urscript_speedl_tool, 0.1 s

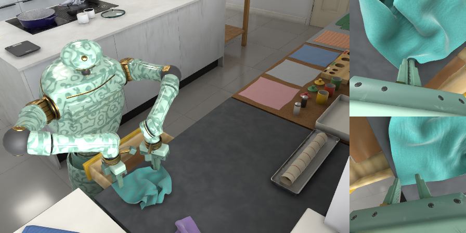R -287 928 830, -1 100 0, 65 0 -76, 35. L -132 926 902, 0 100 0, -92 0 39, 3. Base. Camera 1734, -4 60 80, 100 6 0

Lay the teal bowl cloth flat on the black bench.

speedl(in_tool([0.000, 0.002, 0.033, 0.00, 0.00, 0.00]), a=5) # right
rq_move(174) # right
speedl(in_tool([0.000, 0.000, 0.000, 0.00, 0.00, 0.00]), a=5) # left
rq_move(242) # left
set_base([0.000, 0.000, 0.00])
